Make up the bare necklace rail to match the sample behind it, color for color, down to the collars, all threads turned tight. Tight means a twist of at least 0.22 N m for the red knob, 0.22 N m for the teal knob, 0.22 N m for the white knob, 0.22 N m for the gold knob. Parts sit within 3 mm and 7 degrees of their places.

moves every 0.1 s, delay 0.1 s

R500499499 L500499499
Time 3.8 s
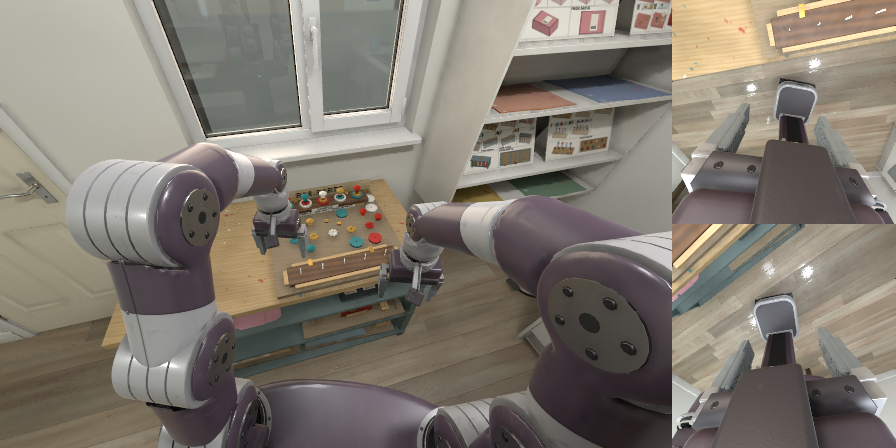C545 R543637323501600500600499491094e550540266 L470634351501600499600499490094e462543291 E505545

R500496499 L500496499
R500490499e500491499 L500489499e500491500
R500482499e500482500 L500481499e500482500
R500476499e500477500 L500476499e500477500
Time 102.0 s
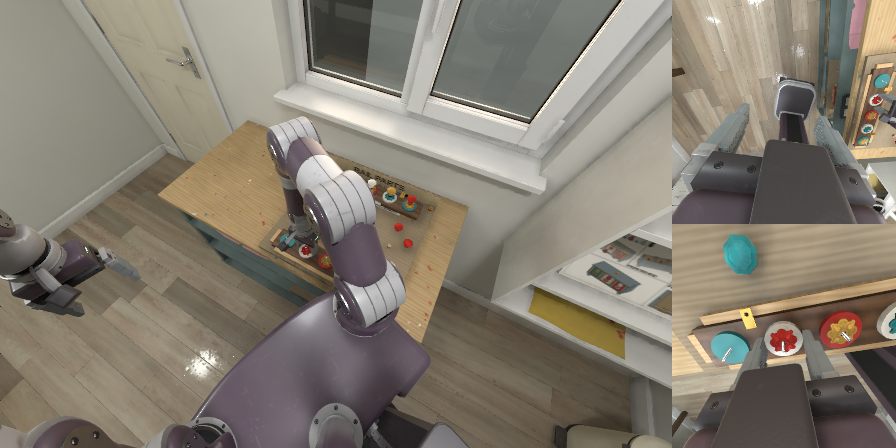C557 R480707355500600500587500451052e488581343 L391628288501600500574499567094e430538242 E457557

R544494529
R546498530
R545499530
R544499530
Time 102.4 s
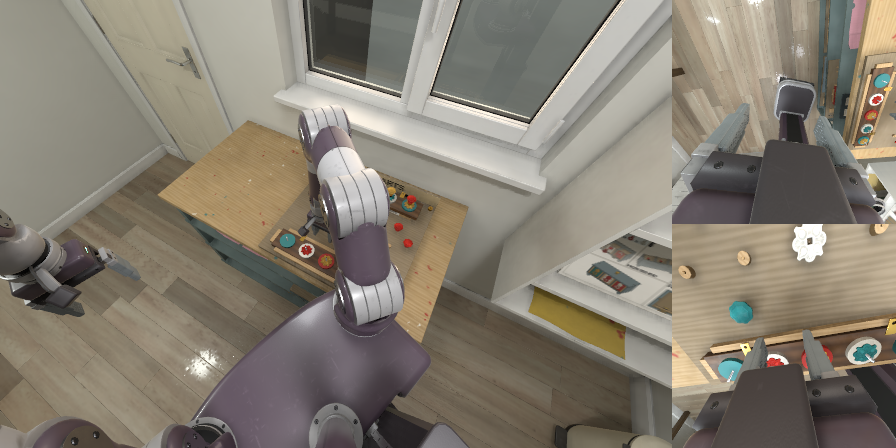C557 R497705367499600500587501451052e503580349 L391628288501600500574499567094e430538242 E457557

R542499528
R538500525
R528500518
R519499512
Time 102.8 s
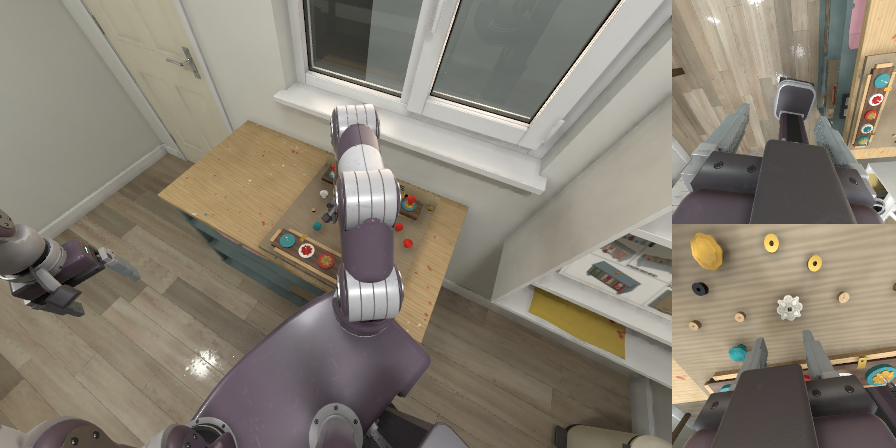C557 R513705378499600500587501451052e515583353 L391628288501600500574499567094e430538242 E457557

R510499505
hold
hold
hold
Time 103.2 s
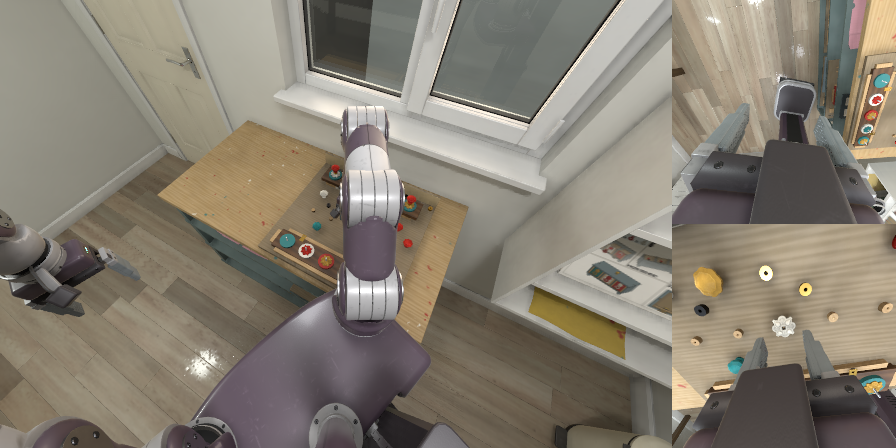C557 R517705380500600500587500451052e517583353 L391628288501600500574499567094e430538241 E457557

hold
hold
hold
R501507500
R502516501
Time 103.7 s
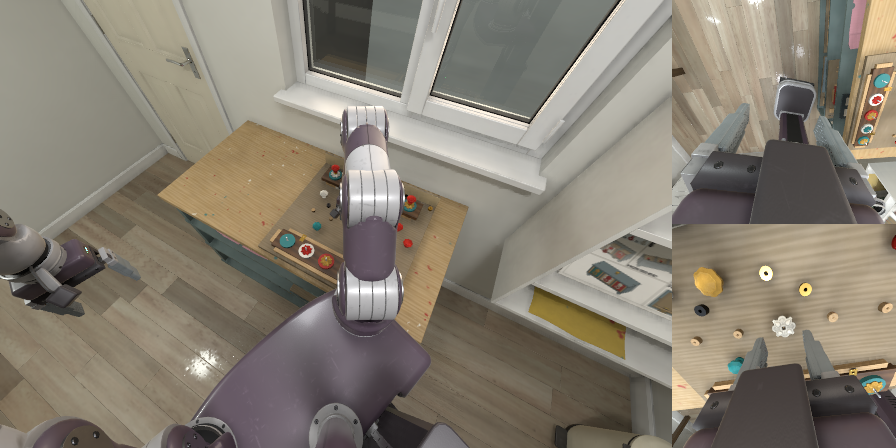C557 R517707380500600500587500451052e517584354 L391628288501600500574499567094e430538242 E457557

R502522501
R501522500
R501517499
R500511499
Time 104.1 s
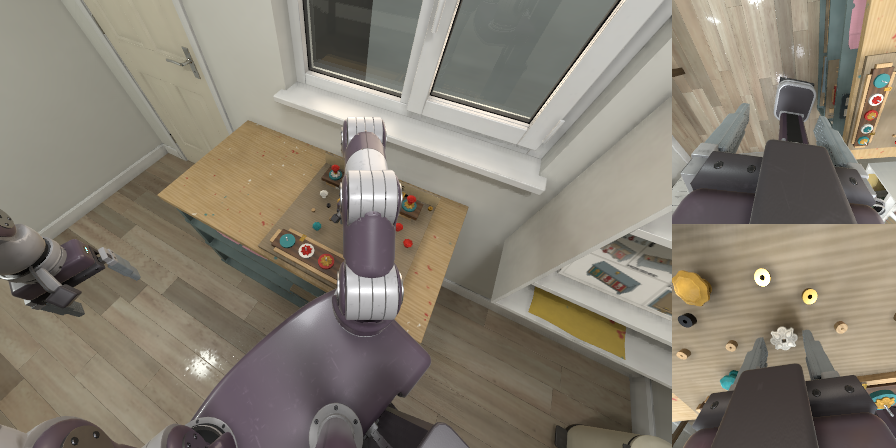C557 R518716381500600500587500451052e517592356 L391628288501600500574499567094e430538241 E457557

R500505499
hold
hold
hold
R500499498500499500482
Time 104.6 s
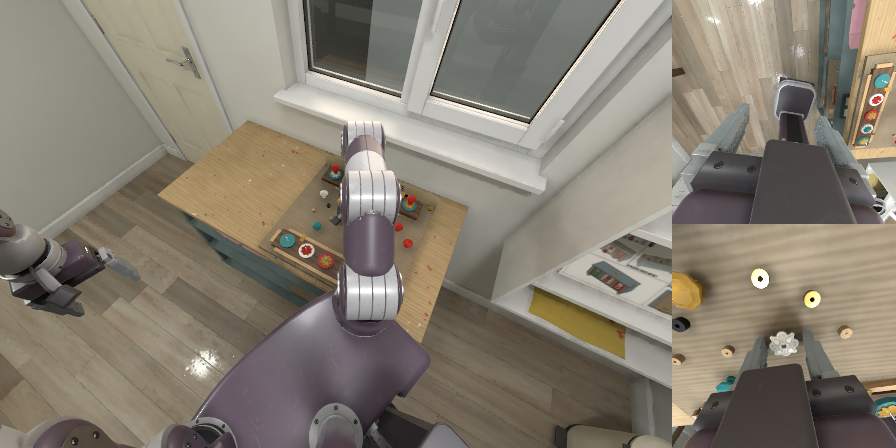C557 R518717381500600500587500451052e517594357 L391628288501600500574499567094e430538242 E457557

hold
hold
R500498499
R498493499500501500493
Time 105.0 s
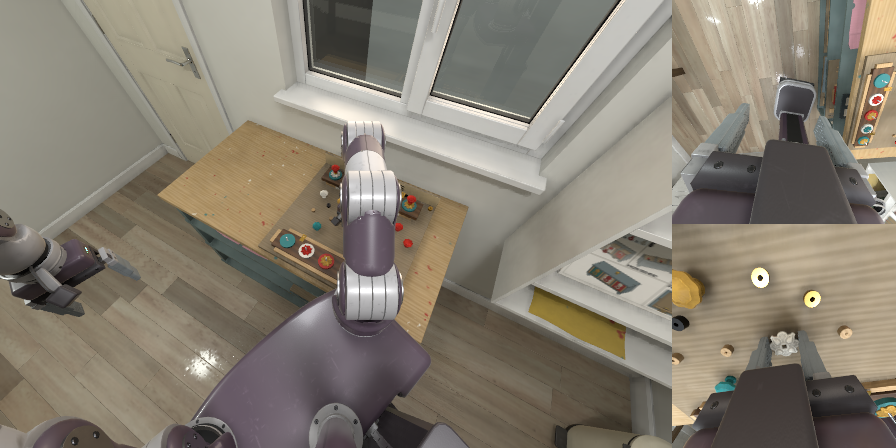C557 R518717381500600500587500451040e517594357 L391628288501600500574499567094e430538242 E457557

R495484499500500500504
R486476497
R472473495500500500500
R460477493
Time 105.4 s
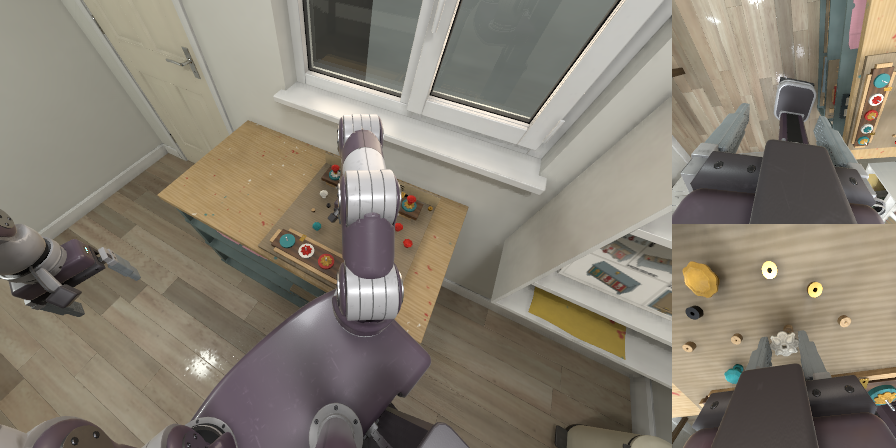C557 R511709380500600500587500451040e512586354 L391628288501600500574500567094e429538241 E457557

R453484493
R450490493
R449494493
R450497493
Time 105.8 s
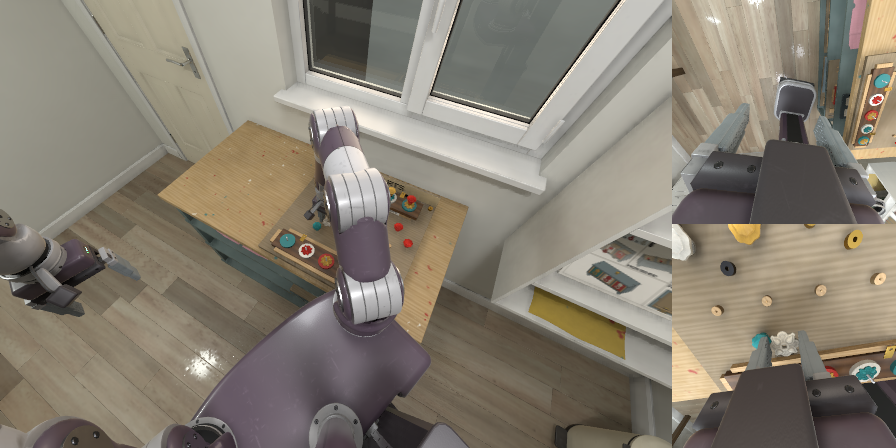C557 R492704378501600500587499451040e499583350 L391628288501600500574500567094e430538242 E457557

R449499492
R451499492
R455499493
R464499495
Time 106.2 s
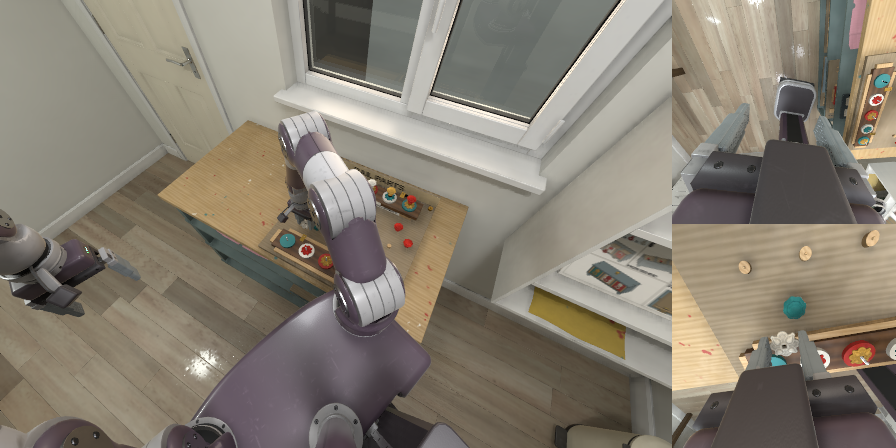C557 R472704375501600500587499451040e486584347 L391628288501600500574500567094e430538242 E457557

R474499496
R486500497
R495499499
hold
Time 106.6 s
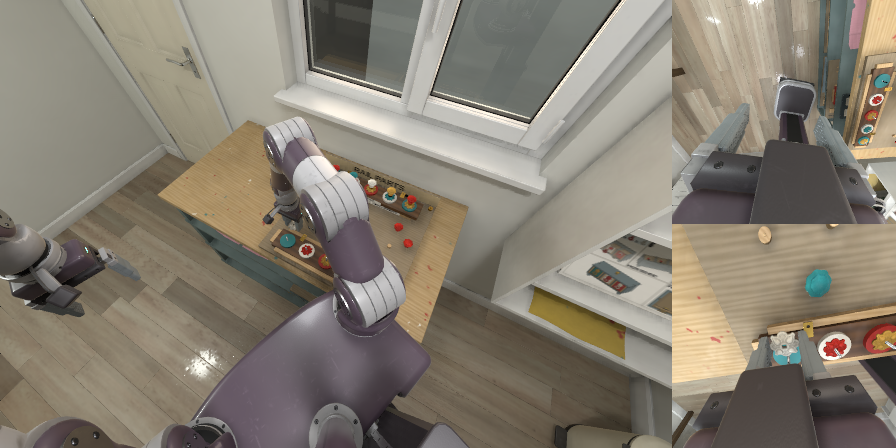C557 R465704375500600500587500451040e482586345 L391628288501600500574499567094e430538241 E457557

hold
R500499499
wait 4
R496500491
R491502482
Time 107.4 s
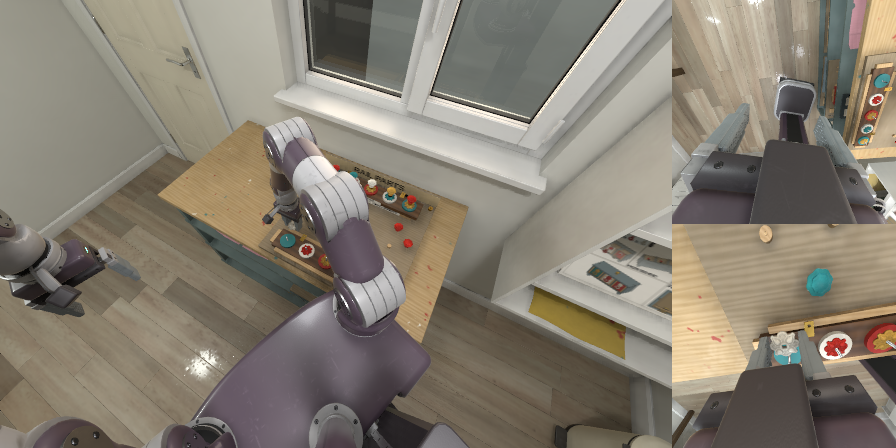C557 R465704374500600500587500451040e481585345 L391628288501600500574499567094e430538241 E457557

R488502478
R489502478
R491501482
R494501487
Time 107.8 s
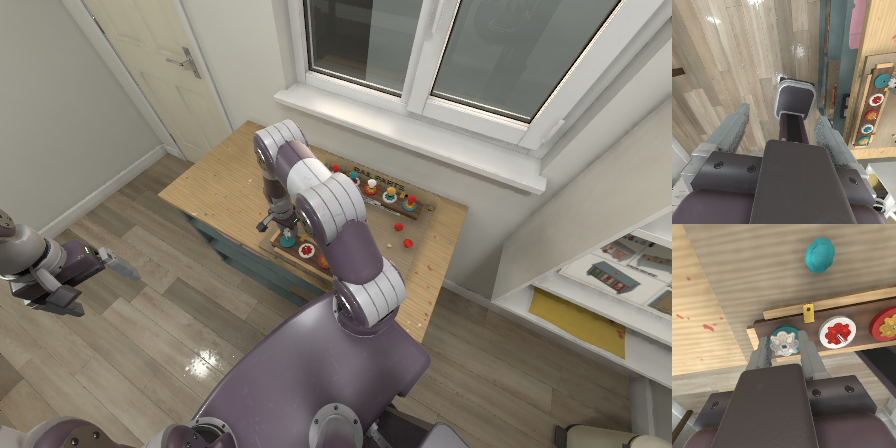C557 R460706366500600500587500451040e476585341 L391628288501600500574499567094e430538242 E457557

R498501494
R500502498
R500503499
R500504499
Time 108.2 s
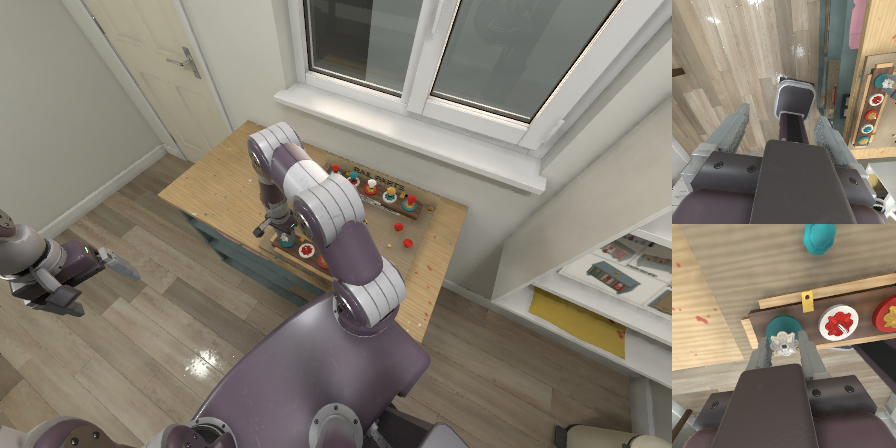C557 R459706364500600500587500451040e476585340 L391628288501600500574499567094e430538242 E457557

hold
hold
hold
R501505499
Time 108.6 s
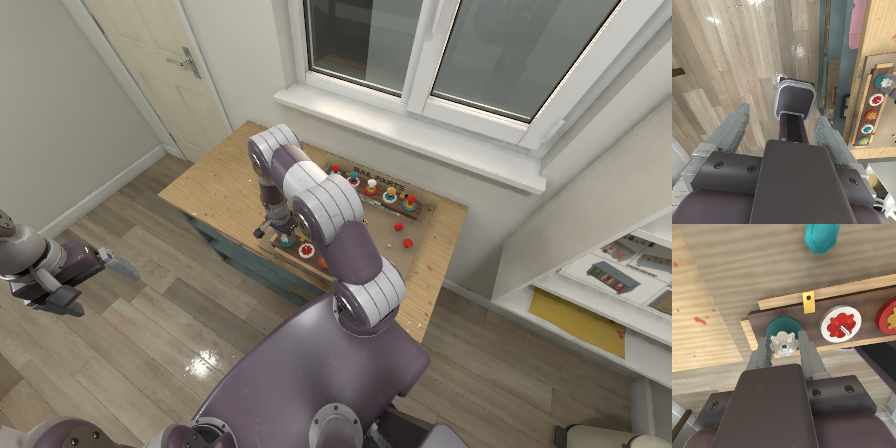C557 R459708364500600500587500451040e475586340 L391628288501600500574499567094e430538241 E457557

R501511499
R501511500
R500508500
hold
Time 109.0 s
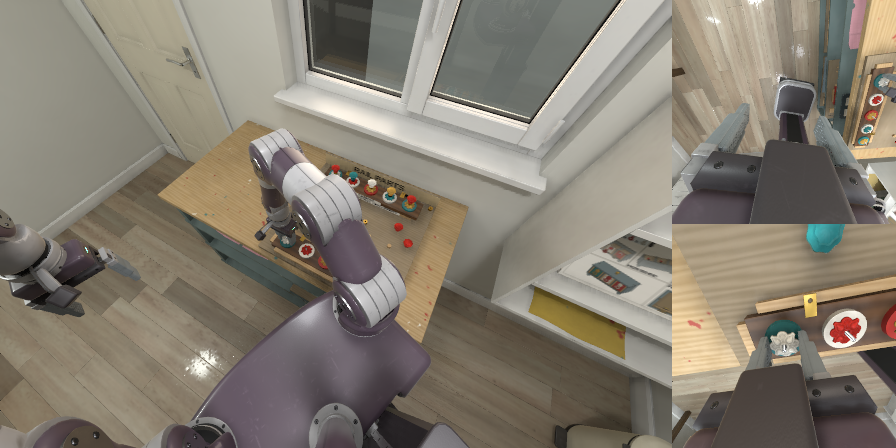C557 R459712364500600500587500451040e475590342 L391628288501600500574499567094e430538241 E457557

hold
R500499499
hold
R500499500500500500512
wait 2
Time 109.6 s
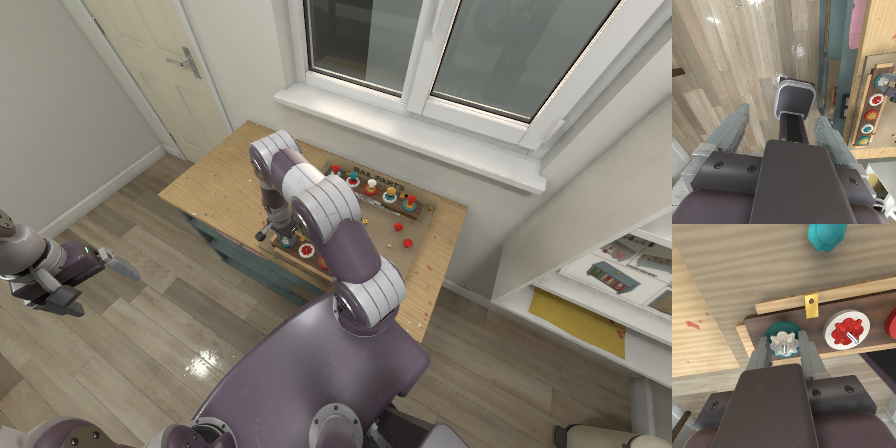C557 R459712364500600500587500451040e475590342 L391628288501600500574499567094e430538242 E457557

hold
hold
hold
R501498499
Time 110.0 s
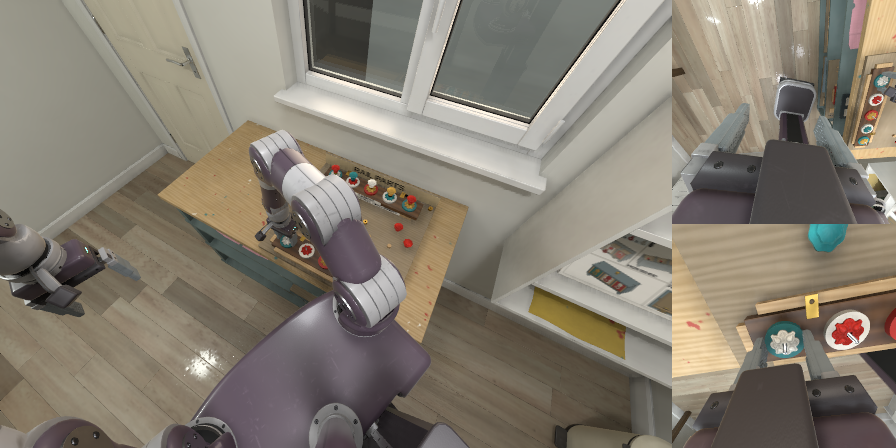C557 R459712364500600500587500451052e475590342 L391628288501600500574499567094e430538242 E457557

R504489502
R509480508
R518476520
R528479532500500500478
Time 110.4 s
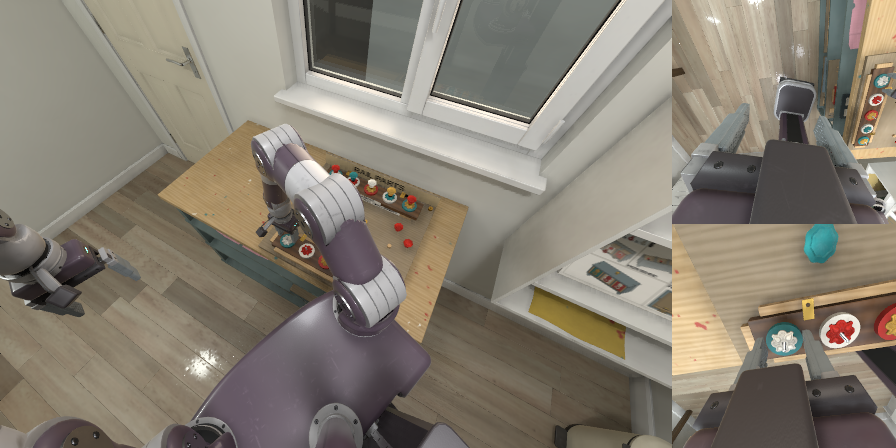C557 R461707367500600500587500451052e477587342 L391628288501600500574499567094e430538242 E457557

R533486538
R535492540
R536496540
R536499541
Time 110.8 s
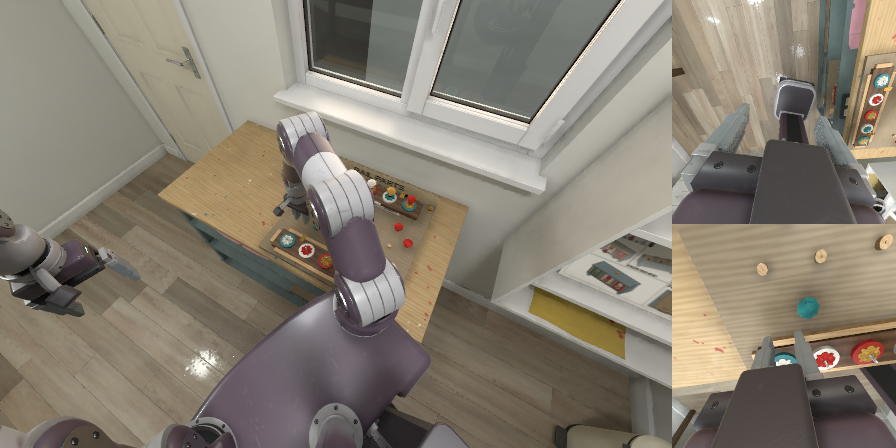C557 R476702385500600500587500451030e490585350 L391628288501600500574499567094e430538241 E457557

R535501541
R535503540
R533506537
R529509532
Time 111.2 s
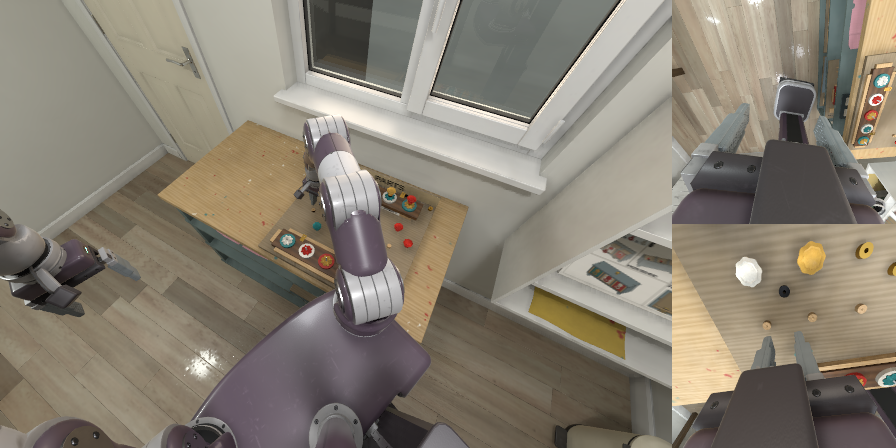C557 R491703401500600499587500451030e500593357 L391628288501600500574499567094e430538241 E457557

R520511522
R510512511
R504507504
hold
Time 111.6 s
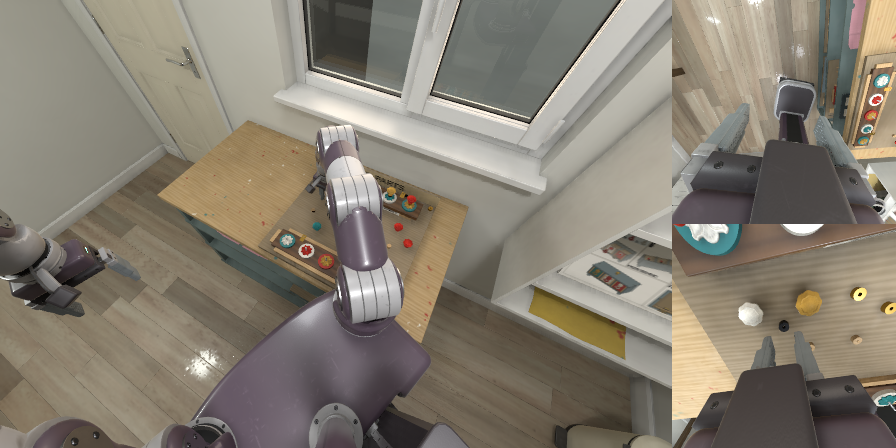C557 R496708407500600499587500451030e504600360 L391628288501600500574499567094e430538241 E457557

R500499499
hold
hold
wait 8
R500506499
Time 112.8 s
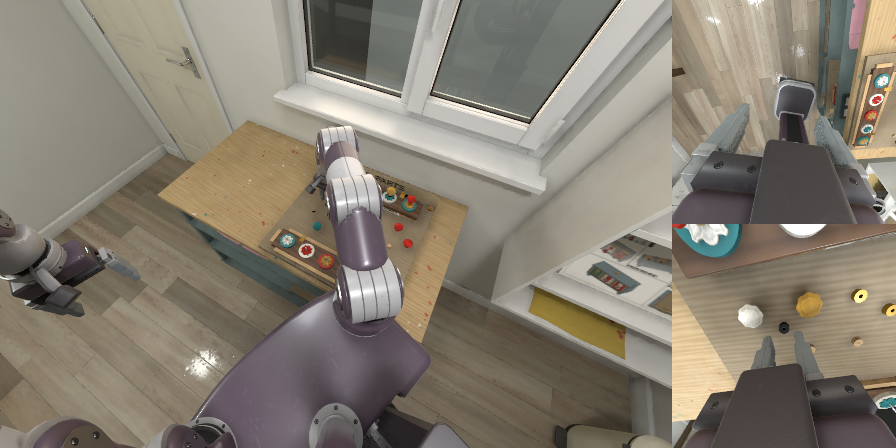C557 R496708408500600500587500451030e504600360 L391628288501600500574499567094e430538241 E457557

R501515499
R501521499
R501520500
R500515499
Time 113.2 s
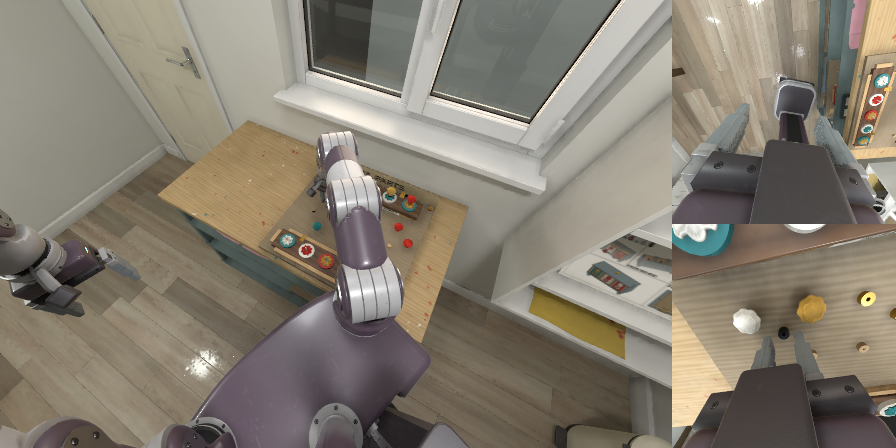C557 R497715408500600499587499451030e504607361 L391628288501600500574499567094e430538241 E457557

R500510499
R500504499
hold
hold
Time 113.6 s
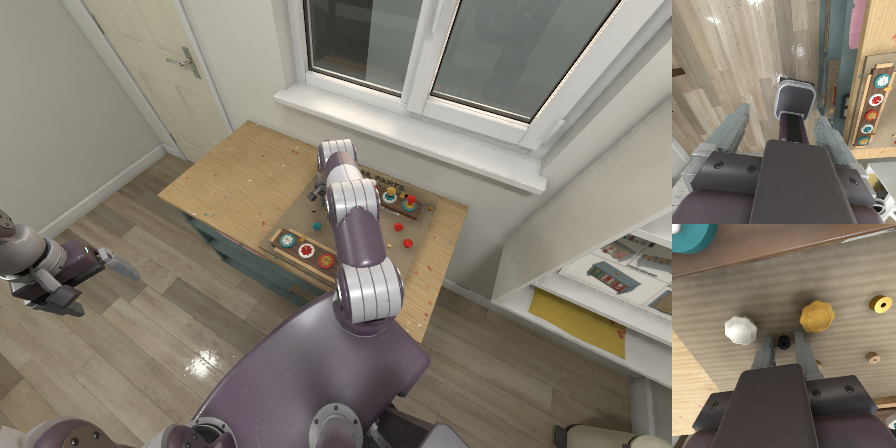C557 R497719408500600500587500451030e504610361 L391628288501600500574499567094e430538241 E457557

hold
R500499499500500500481
hold
hold
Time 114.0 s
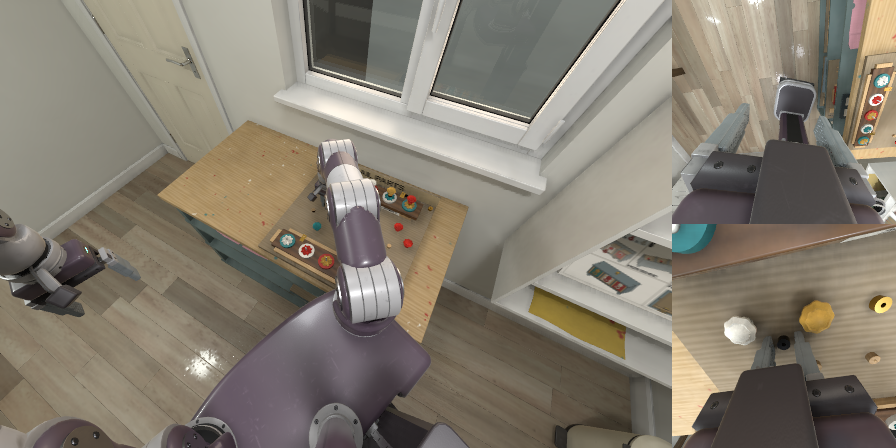C557 R497719408500600500587500451017e504610361 L391628288501600500574499567094e430538241 E457557

hold
R500492497
R499482495501500500493
R496472486
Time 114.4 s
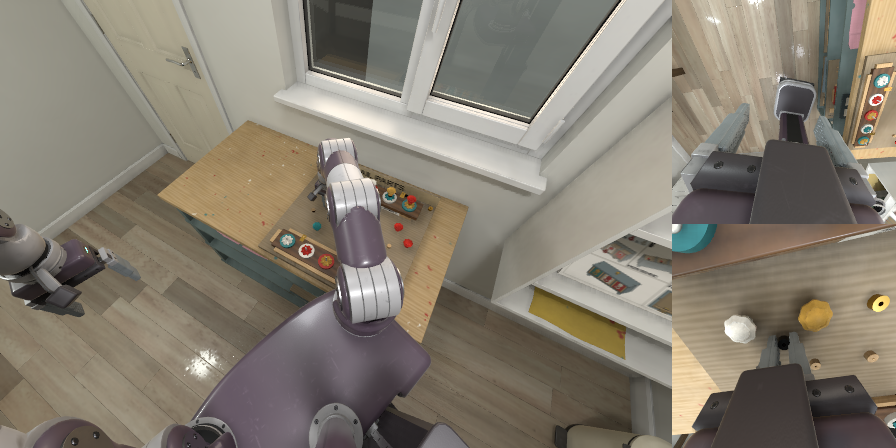C557 R497717407500600500587500451017e504609361 L391628288501600500574500567094e430538241 E457557

R492468472
R488470459499500500500
R486480452
R485488449
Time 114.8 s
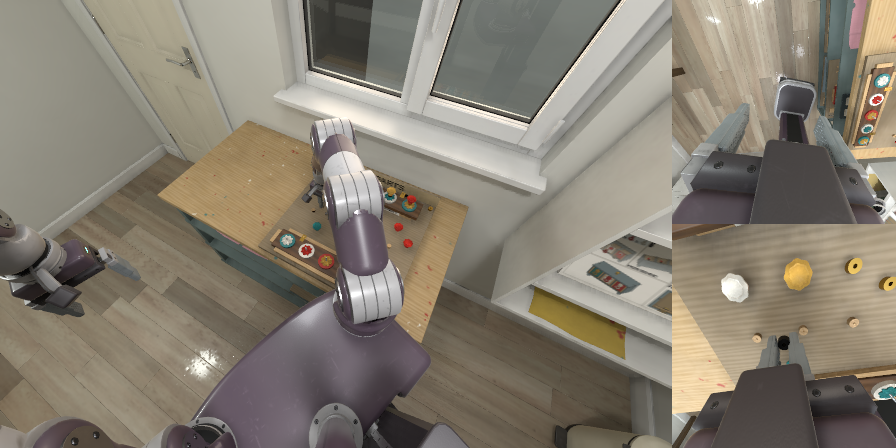C557 R492705393500600501587501451017e500589355 L391628288501600500574500567094e430538242 E457557

R485494447
R486497449
R487499452
R489499460
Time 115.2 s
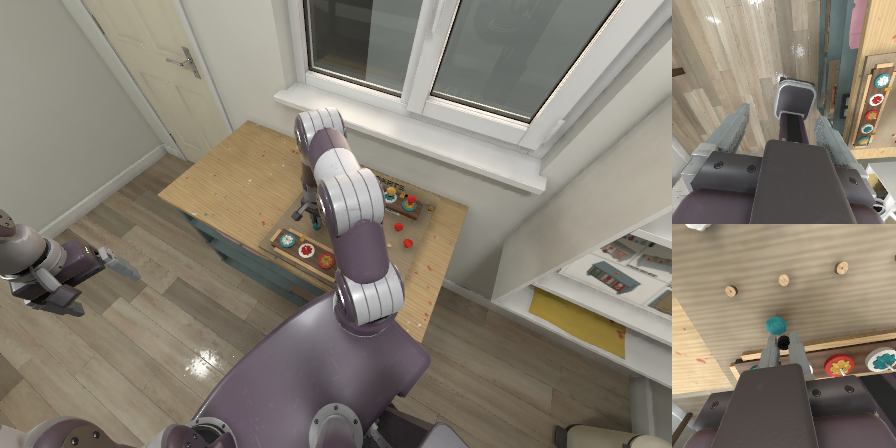C557 R486703372500600501587500451017e494581347 L391628288501600500574500567094e430538242 E457557

R492499472
R496500484
hold
R500499498
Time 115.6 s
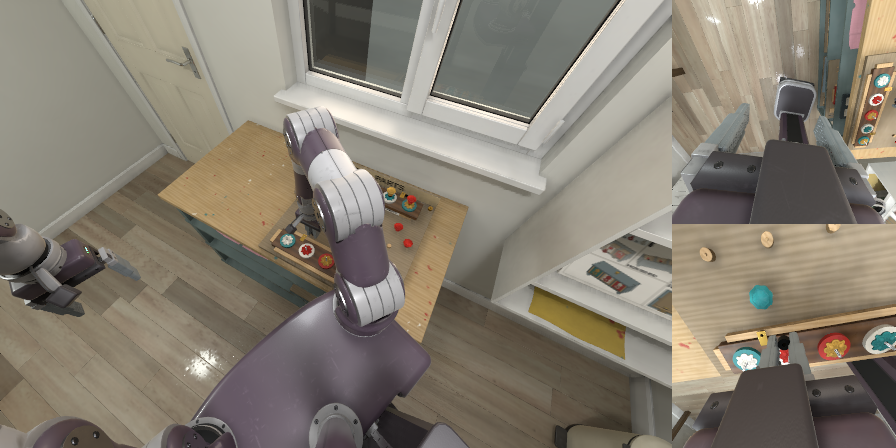C557 R483703365500600500587500451017e492579344 L391628288501600500574499567094e430538242 E457557

hold
hold
hold
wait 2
R495501490
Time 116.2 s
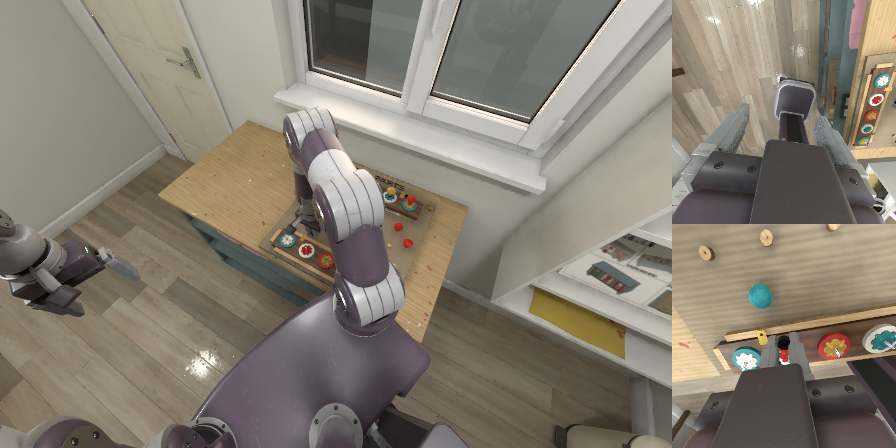C557 R483703365500600500587500451017e492579344 L391628288501600500574499567094e430538242 E457557

R490502481
R487502475
R487502475
R490502481
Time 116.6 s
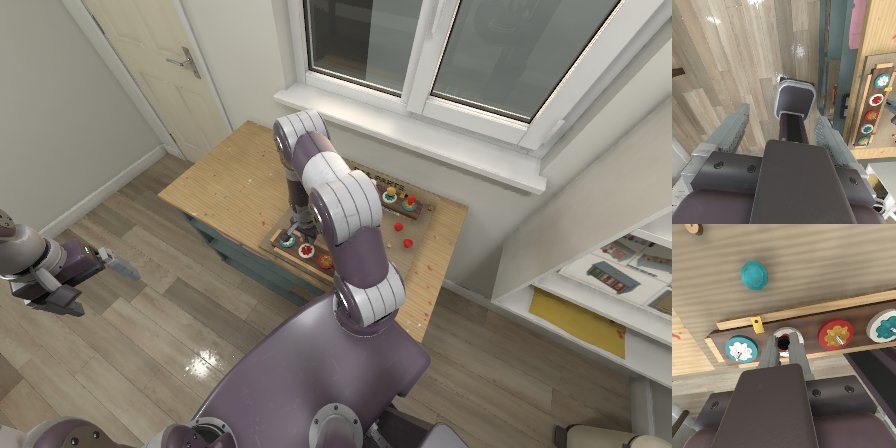C557 R478705356500600500587500451017e486579341 L391628288501600500574499567094e430538242 E457557

R494501487
R497501494
R499502498
R500504499
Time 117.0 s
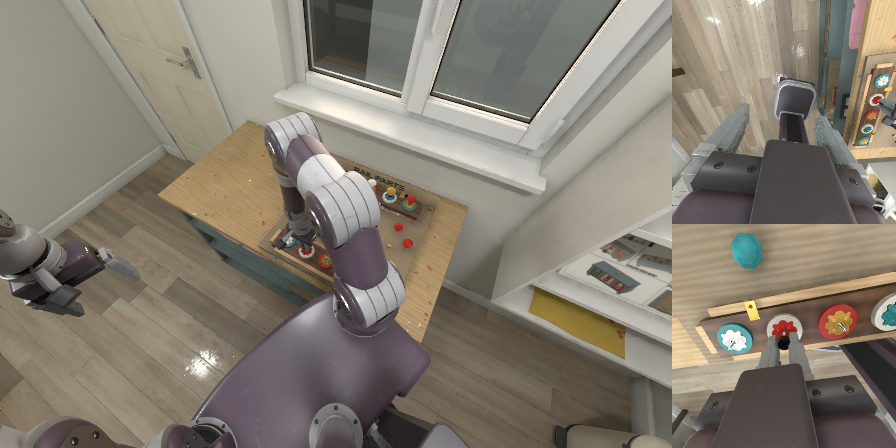C557 R477706353500600500587500451017e484580340 L391628288501600500574499567094e430538242 E457557

R501504499
hold
hold
hold
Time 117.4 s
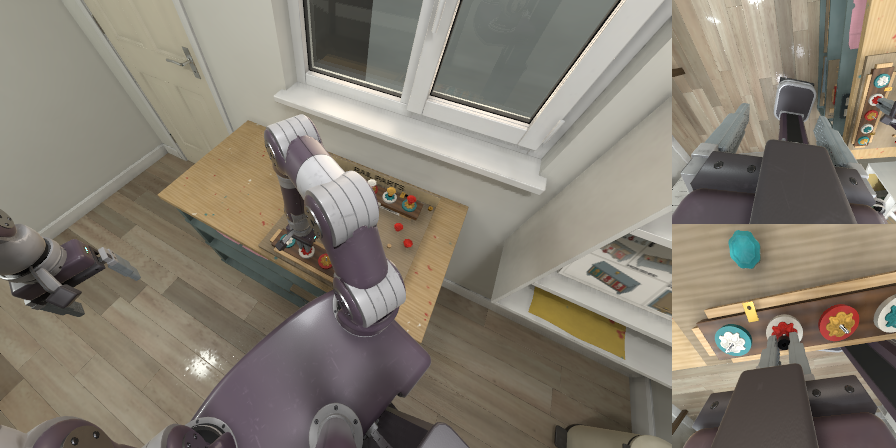C557 R477707353500600500587500451017e484581340 L391628288501600500574499567094e430538242 E457557

R500504499
R500508499
R500509499
R501506500
hold
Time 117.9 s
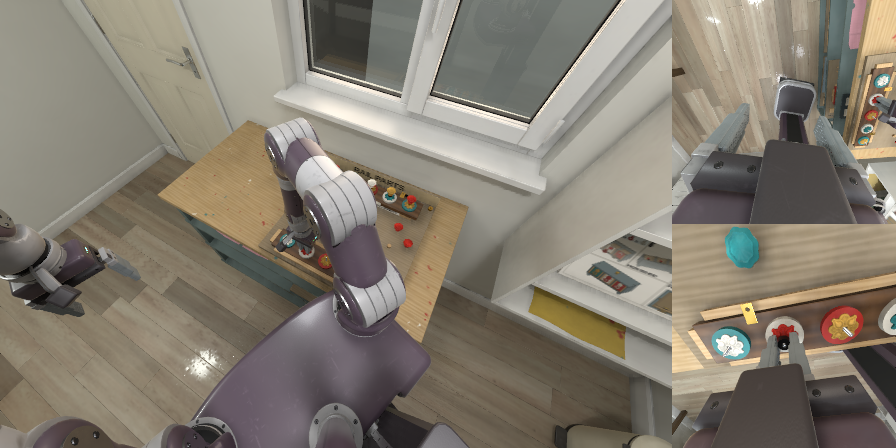C557 R477710353500600500587500451017e483584341 L391628288501600500574499567094e430538242 E457557

hold
R500500499
hold
R500500499500500499512
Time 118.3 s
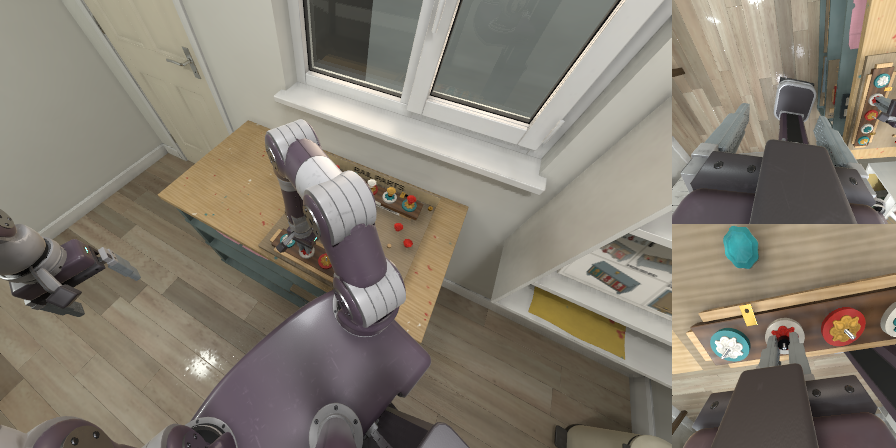C557 R477710353500600500587500451017e483584341 L391628288501600500574499567094e430538242 E457557

hold
hold
hold
R501497499
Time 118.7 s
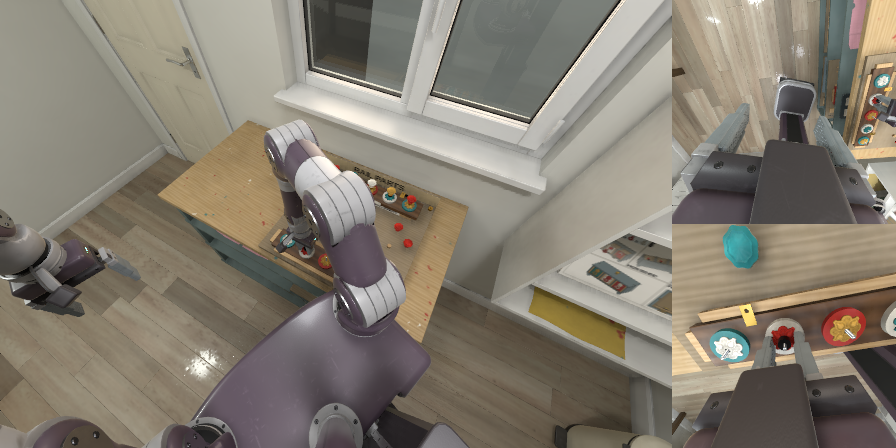C557 R477711353500600500587500451029e483584341 L391628288501600500574499567094e430538242 E457557

R502487500
R506477504
R518477516
R531484529
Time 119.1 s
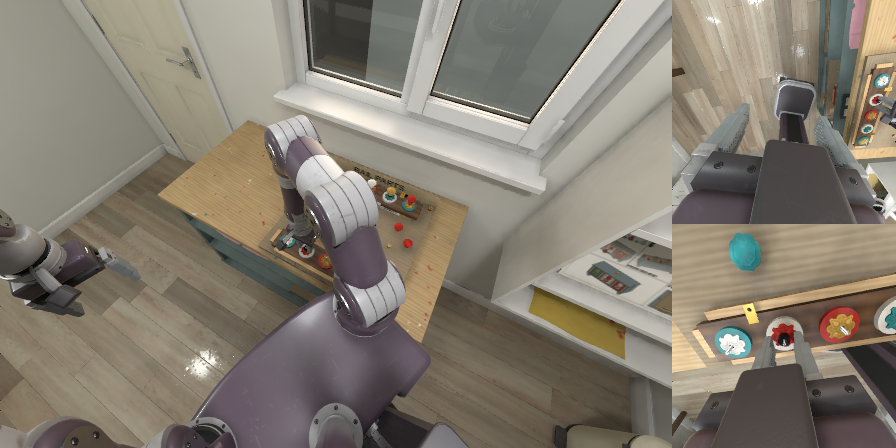C557 R478704354500600500587500451029e487578341 L391628288501600500574499567094e430538242 E457557

R540492537
R542497539500500500500
R542499540
R542499539
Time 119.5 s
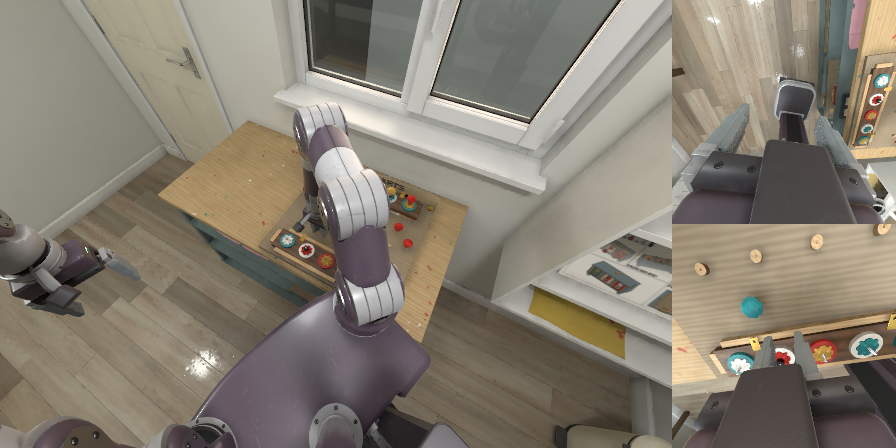C557 R494702370500600500587500451029e502578348 L391628288501600500574499567094e430538242 E457557

R541499538
R541500538
R541500539
R541500539
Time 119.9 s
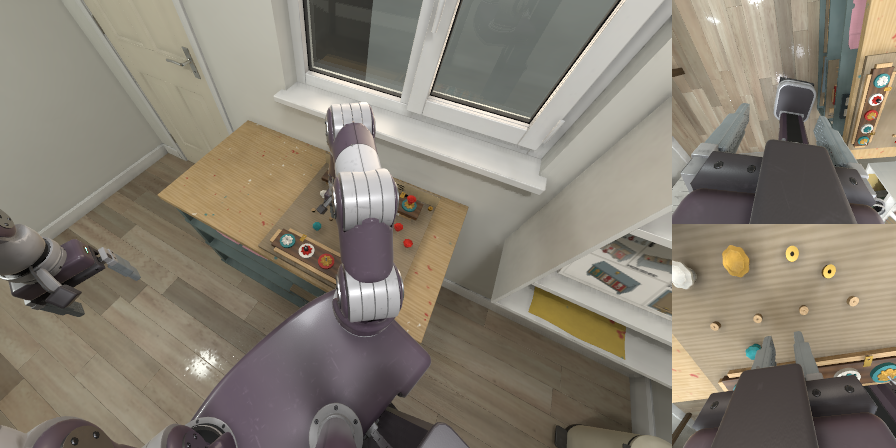C557 R511702386500600500587500451029e514583354 L391628288501600500574499567094e430538242 E457557

R538504536
R534508530
R521512518
R509514507
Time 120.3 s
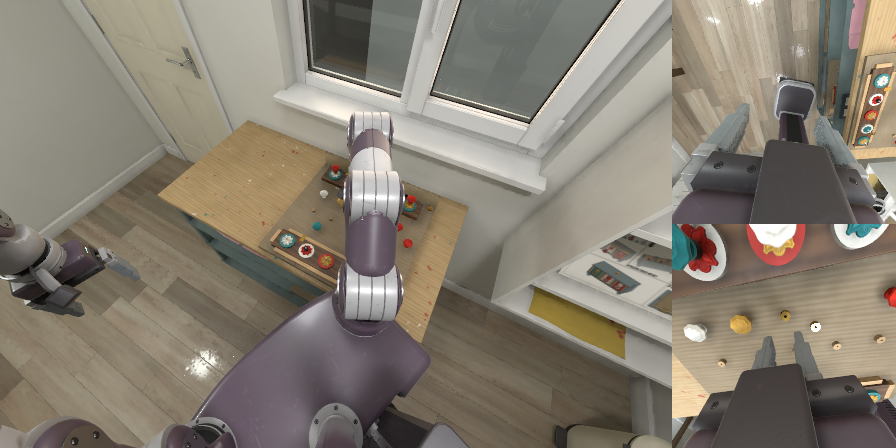C557 R526704399500600499587500451029e522592358 L391628288501600500574499567094e430538241 E457557

R501510501501500500500
R500503499
hold
hold
